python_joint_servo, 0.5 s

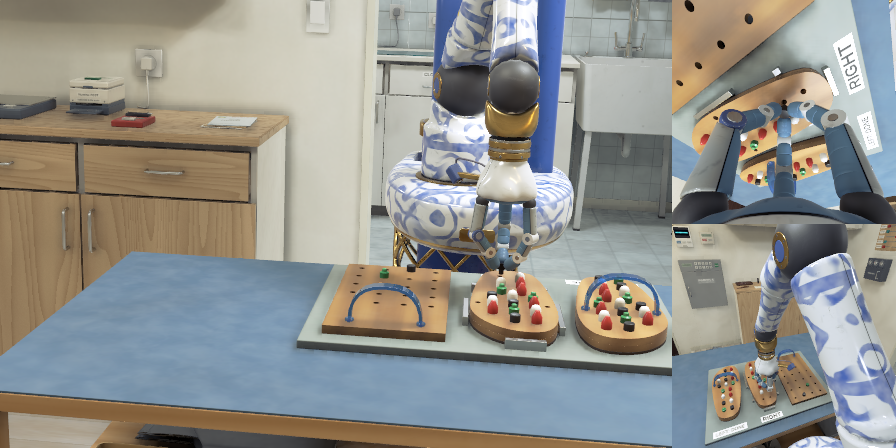R joints -20 28 -12 116 10 36 -116, 465 73 869, 1 0 -100, -47 88 0, 9, tips 0 -12 146, 11 7 146, -10 6 146. Torso joints 517. Base. Camera 1938 19 1269, -96 -13 -24, -14 99 3
arm.servo_j([-0.357, 0.490, -0.216, 2.024, 0.174, 0.637, -2.030])
arm.gripper.move(0.009)
arm.move_thumb(0.000, -0.012, 0.146)
arm.move_index(0.011, 0.007, 0.146)
arm.move_middle(-0.010, 0.006, 0.146)
torso.move(0.517)
base.move(0.000, 0.000, 0.000)

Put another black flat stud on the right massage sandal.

arm.servo_j([-0.343, 0.529, -0.200, 2.028, 0.184, 0.594, -2.041])
arm.gripper.move(0.000)
arm.move_thumb(0.000, -0.006, 0.143)
arm.move_index(0.003, 0.001, 0.142)
arm.move_middle(-0.003, 0.003, 0.143)
